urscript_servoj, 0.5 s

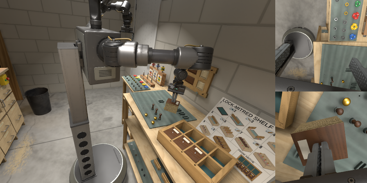R joints 95 38 -110 103 -72 0 119, 511 -283 1053, 1 0 -100, -58 81 0, 3. L joints 156 45 -137 111 -83 41 -150, 425 400 1372, 0 0 -100, 94 -33 0, 110. Torso joints 907. Base. Camera -131 -827 1519, 46 76 -47, 87 -48 8
servoj([1.6581, 0.6621, -1.9233, 1.8013, -1.2599, -0.0053, 2.0740]) # right
rq_move(247) # right
servoj([2.7252, 0.7912, -2.3949, 1.9325, -1.4525, 0.7140, -2.6249]) # left
rq_move(0) # left
set_torso([0.907])
set_base([0.000, 0.000, 0.0000])

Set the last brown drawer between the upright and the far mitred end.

servoj([1.6588, 0.6560, -1.9218, 1.8009, -1.2625, -0.0045, 2.0797]) # right
rq_move(254) # right
servoj([2.7301, 0.7976, -2.3982, 1.9345, -1.4556, 0.7123, -2.6300]) # left
set_base([0.000, 0.000, -0.1106])
